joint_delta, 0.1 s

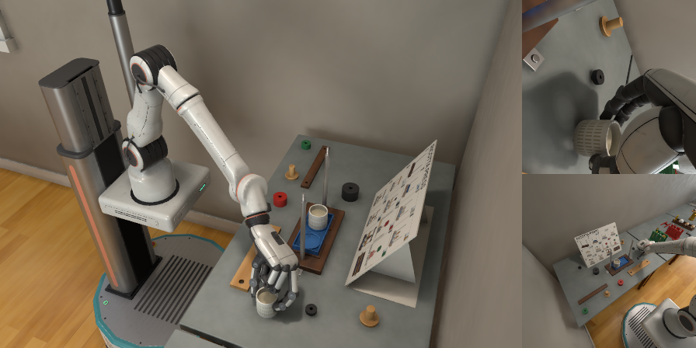R joints 18 17 117 98 -25 -114, 609 -295 48, -10 -56 -82, 98 -18 0, 51, tips 22 30 176, 34 103 178, 9 102 178, -14 57 86, -30 57 78. Torso joints 417. Base. Camera 914 -966 1055, -32 71 -62, 92 38 -4

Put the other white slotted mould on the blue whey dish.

R500498500506500494485t501515497i499490498m500493498r499501496l500501497 B500500500
